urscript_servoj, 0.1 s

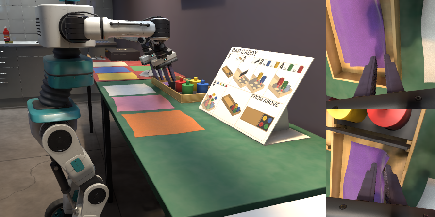R joints 90 14 -100 84 -111 75 -10, 573 -39 40, 37 -4 -93, -92 9 -37, 16. L joints 85 35 -94 92 68 -70 -34, 587 149 37, 37 -4 -93, -92 9 -37, 16. Torso joints 362. Base. Camera -180 -1364 361, 44 85 -29, 89 -46 1
servoj([1.5699, 0.2516, -1.7515, 1.4694, -1.9376, 1.3081, -0.1674]) # right
rq_move(223) # right
servoj([1.4891, 0.6045, -1.6447, 1.6037, 1.1860, -1.2225, -0.5907]) # left
rq_move(224) # left
set_torso([0.362])
set_base([0.000, 0.000, 0.0000])

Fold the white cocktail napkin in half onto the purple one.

servoj([1.5939, 0.2606, -1.7378, 1.5106, -1.9231, 1.3381, -0.1476]) # right
servoj([1.5104, 0.6250, -1.6323, 1.6493, 1.1984, -1.2532, -0.5763]) # left
set_base([0.000, 0.000, 0.0001])
